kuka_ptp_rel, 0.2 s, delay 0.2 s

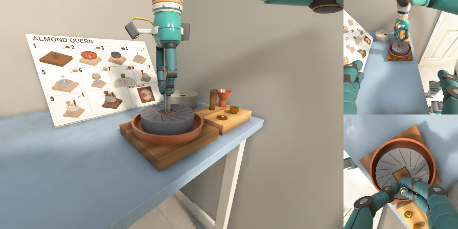R joints 87 67 -53 107 90 -98 78, 483 -216 933, 0 0 -100, 95 -32 0, 0, tips 0 -8 145, 12 8 146, -12 10 147. L joints 66 62 -3 109 -65 86 -116, 455 143 1131, 7 -83 -56, -100 -8 0, 126, tips 0 75 145, 12 -74 147, -12 -74 147. Torso joints 431. Base. Head -31 22. Camera 183 -47 1004, 80 -48 -37, -51 -86 0

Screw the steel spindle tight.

R: PTP_REL {A1 1.49, A2 0.31, A3 -1.21, A4 0.04, A5 0.50, A6 0.50, A7 23.61}
R: GRIP(0.0)
L: PTP_REL {A1 0.51, A2 0.21, A3 0.17, A4 0.05, A5 0.19, A6 0.10, A7 0.28}
SET_torso({t1 -2.0})
